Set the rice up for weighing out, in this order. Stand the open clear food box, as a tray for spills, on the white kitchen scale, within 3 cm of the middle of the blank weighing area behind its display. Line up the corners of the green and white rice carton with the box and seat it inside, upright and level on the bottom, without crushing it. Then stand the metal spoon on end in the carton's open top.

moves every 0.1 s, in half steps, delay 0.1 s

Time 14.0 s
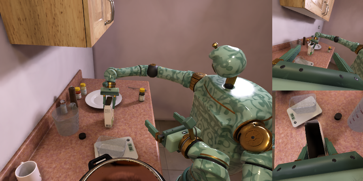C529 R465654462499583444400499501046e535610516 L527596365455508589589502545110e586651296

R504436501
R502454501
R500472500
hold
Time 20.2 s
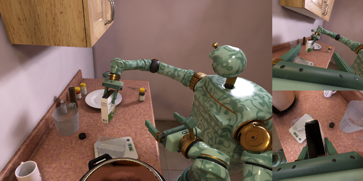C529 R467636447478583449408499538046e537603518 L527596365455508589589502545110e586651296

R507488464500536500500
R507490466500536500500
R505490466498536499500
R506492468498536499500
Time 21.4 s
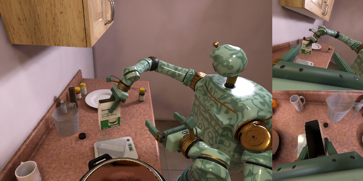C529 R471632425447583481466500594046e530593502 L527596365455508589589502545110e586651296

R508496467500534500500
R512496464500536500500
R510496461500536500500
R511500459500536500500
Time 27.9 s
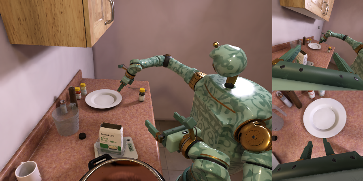C529 R479646510454588514530501595036e566603544 L527596365455508589589502545110e586651296

R506522605501504498500
R507524603501504498500
R509522604501506498500
R512524607501506498500
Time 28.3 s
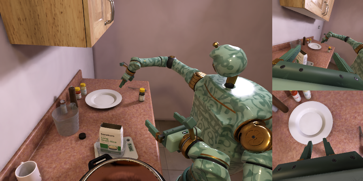C529 R480651533456589515533501594036e574606548 L527596365455508589589502545110e586651296

R513526603501504498500
R516528602501504498500
R518530600499504497500
R522532602499504497500
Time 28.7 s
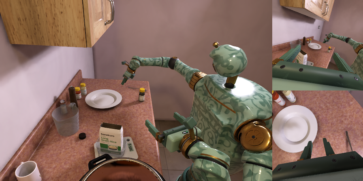C529 R483657556459590516536500593036e579608550 L527596365455508589589502545110e586651296

R527532601501504498500
R530534596
R533534586500504500500
R535532576
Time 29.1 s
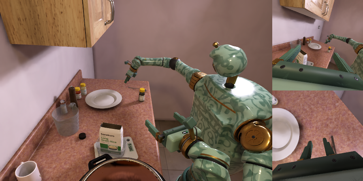C529 R489665578460590516538500592036e581609550 L527596365455508589589502545110e586651296

R527524555503502499500
R517516531
R508506513
hold
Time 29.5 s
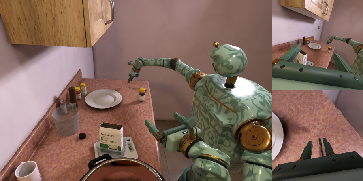C529 R494670589461590518539499592036e582610550 L527596365455508589589502545110e586651296

hold
hold
hold
R498510499498500499492
R496524501
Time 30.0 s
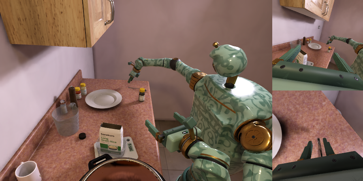C529 R494671589461591517539499592028e581610550 L527595365455508589589502545110e586651296

R494538505500502500500
R492550504
R495546503
R497536501
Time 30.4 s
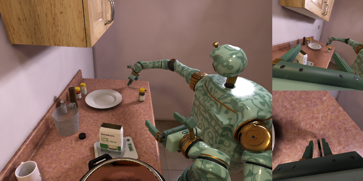C529 R492681589462591517540499592028e577612549 L527596365455508589589502545110e586651296

R500526500
R502518501
hold
R500502500
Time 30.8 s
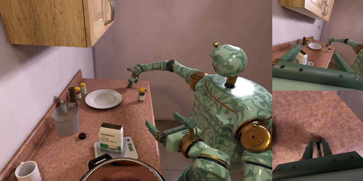C529 R492685589461591518540499592028e576613548 L527595365455508589589502545110e586651296

hold
hold
R500502500500500500472
hold
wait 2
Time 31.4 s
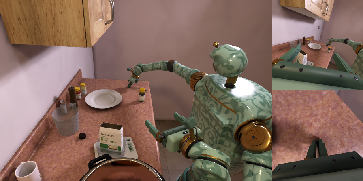C529 R493685590461590518540499592011e576613548 L527596365455508589589502545110e586651296

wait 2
R501492498500500500507
R503476497
R507450498
R512428495
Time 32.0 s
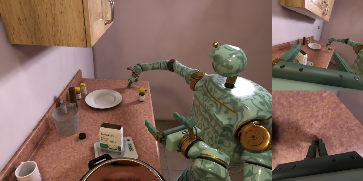C529 R493679589461590518540499592012e579612549 L527596365455508589589502545110e586651296

R519416492
R527412488
R536418484498500499497
R535436484
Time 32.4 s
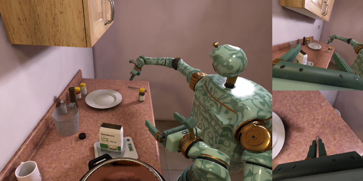C529 R499661587461590518541500591000e589609552 L527596365455508589589502545110e586651296

R519470492
hold
hold
R495508503499500497528
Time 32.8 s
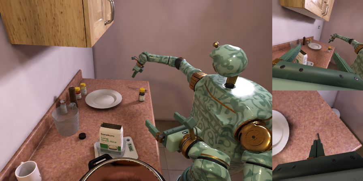C529 R501657586461591517540500591000e591609552 L527596365455508589589502545110e586651296

R492518504498498493500
R481536507494498486500
R471554512492496481500
R466568514492496479500
